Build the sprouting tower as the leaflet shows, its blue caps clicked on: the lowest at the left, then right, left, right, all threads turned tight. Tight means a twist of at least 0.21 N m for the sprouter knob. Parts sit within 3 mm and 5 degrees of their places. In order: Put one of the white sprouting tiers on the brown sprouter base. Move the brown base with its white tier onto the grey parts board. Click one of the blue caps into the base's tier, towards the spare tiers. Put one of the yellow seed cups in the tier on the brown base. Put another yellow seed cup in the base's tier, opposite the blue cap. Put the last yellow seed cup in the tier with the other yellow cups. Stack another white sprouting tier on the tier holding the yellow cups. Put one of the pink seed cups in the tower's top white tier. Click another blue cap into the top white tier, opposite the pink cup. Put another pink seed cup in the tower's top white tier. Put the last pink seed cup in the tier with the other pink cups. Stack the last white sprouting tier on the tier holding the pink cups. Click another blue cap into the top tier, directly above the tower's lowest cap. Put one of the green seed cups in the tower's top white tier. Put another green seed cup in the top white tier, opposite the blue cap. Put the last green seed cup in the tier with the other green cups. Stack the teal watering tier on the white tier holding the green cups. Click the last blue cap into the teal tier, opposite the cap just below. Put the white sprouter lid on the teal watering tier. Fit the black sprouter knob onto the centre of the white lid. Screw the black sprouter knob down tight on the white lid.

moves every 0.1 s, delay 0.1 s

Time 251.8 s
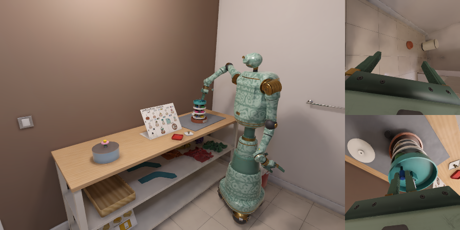C518 R587626790474597496513500401015e660532797 L724735590580560490533443425110e703635611

R500508500
hold
hold
R501503500
R500507500
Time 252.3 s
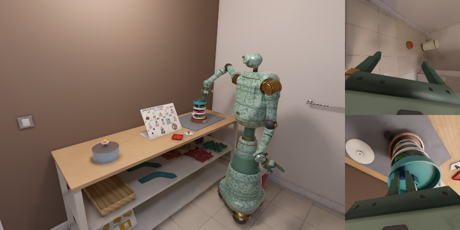C518 R587628790474597497513500401015e660533797 L724735590580560490533443425110e703635611

R500507500
R500506500
R500507500
R499509500
R499511500
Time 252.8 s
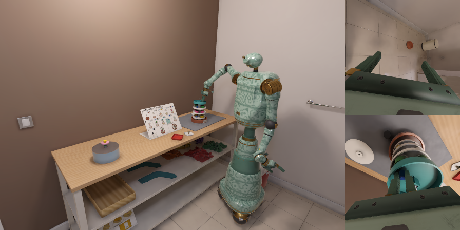C518 R587630790473596497513500401015e659534797 L724735590580560490533443425110e703635611

R499512500
R499512500
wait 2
R500505500
R500500500500499498510
R500498500
